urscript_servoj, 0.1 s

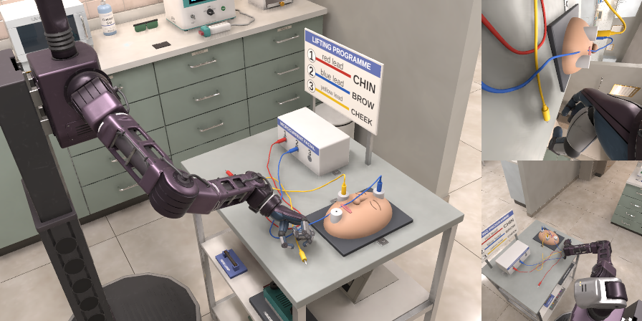R joints 20 68 -51 94 3 -76 50, 403 -523 37, -26 -71 -65, 94 -35 0, 12, tips 15 22 91, 14 57 91, 6 36 62, -8 34 55, -18 33 50. Torso joints 733. Base. Camera -94 -1254 938, 36 74 -57, 87 -48 -8
servoj([0.3545, 1.1794, -0.8987, 1.6389, 0.0486, -1.3295, 0.8656])
rq_move(218)
set_thumb([0.015, 0.022, 0.091])
set_index([0.014, 0.057, 0.091])
set_middle([0.006, 0.036, 0.062])
set_ring([-0.008, 0.034, 0.055])
set_little([-0.018, 0.033, 0.050])
set_torso([0.733])
set_base([0.000, 0.000, 0.0000])

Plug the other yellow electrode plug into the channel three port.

servoj([0.3569, 1.1749, -0.8989, 1.6303, 0.0462, -1.3211, 0.8629])
set_index([0.014, 0.057, 0.092])
set_middle([0.006, 0.036, 0.061])
set_little([-0.018, 0.033, 0.049])
set_base([0.000, 0.000, 0.0002])
